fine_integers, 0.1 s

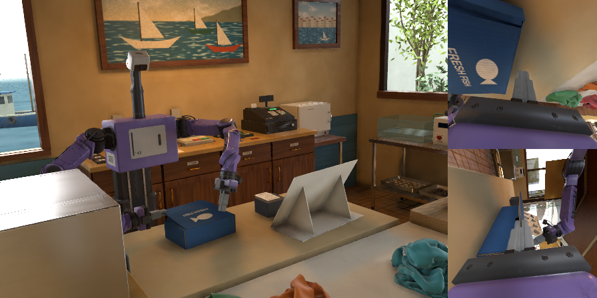R 421 -99 99, 9 100 1, -8 0 100, 2. L 642 62 135, 14 -35 -93, 99 11 11, 0. Base. Camera 1961 -888 726, -79 58 -20, 60 80 -5
42076,-9906,9869,182,21302,21406,175,64155,6156,13537,18811,20515,-2413,0,0,0,0

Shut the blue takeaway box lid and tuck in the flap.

42602,-9890,11046,-2024,20004,20366,0,64735,4182,8002,19556,20177,-2406,0,-4,0,-2
